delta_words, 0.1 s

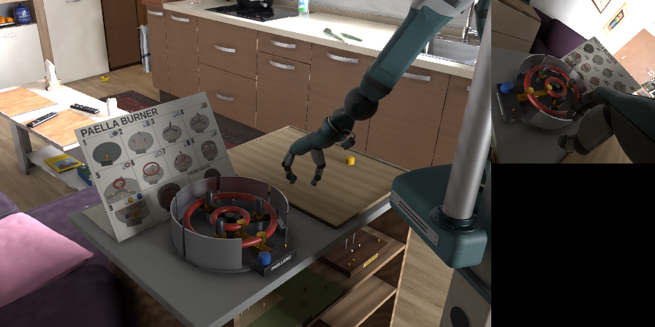R 148 589 1047, 0 100 -1, -94 0 33, 36, tips 15 22 124, 24 73 125, 7 72 125. Base. Camera 751, 0 46 89, 100 -1 0

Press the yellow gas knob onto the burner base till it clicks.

R right 26 away 54 cw 8 open 2t500499500i500501500m500501500 B500500500
